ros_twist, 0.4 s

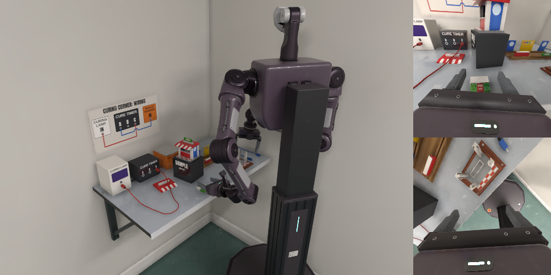R 267 84 151, 2 13 -99, -21 -97 -13, 110. L 155 335 50, 88 43 -18, 43 -90 -5, 74. Base. Camera -1025 612 828, 89 -21 -40, -24 -97 -1

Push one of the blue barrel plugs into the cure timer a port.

right_twist: {linear: {x: 0.000, y: -0.001, z: 0.000}, angular: {x: 0.00, y: 0.00, z: 0.00}}
right_gripper: {position: 0.110}
left_twist: {linear: {x: 0.017, y: 0.021, z: -0.060}, angular: {x: 0.01, y: -0.25, z: 0.28}}
left_gripper: {position: 0.074}
cmd_vel: {linear: {x: 0.000, y: 0.000}, angular: {z: 0.000}}
